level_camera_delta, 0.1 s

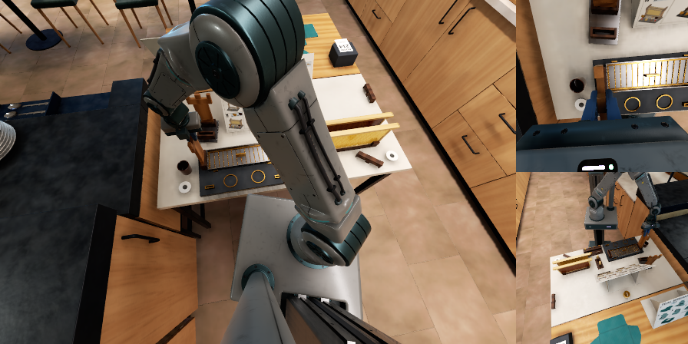R -238 581 395, -2 99 14, 99 0 16, 12. Base. Head 8 66. Camera 1598, 0 91 41, 100 0 0

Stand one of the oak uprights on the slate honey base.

R500505500500500500495 B500500500 E499499
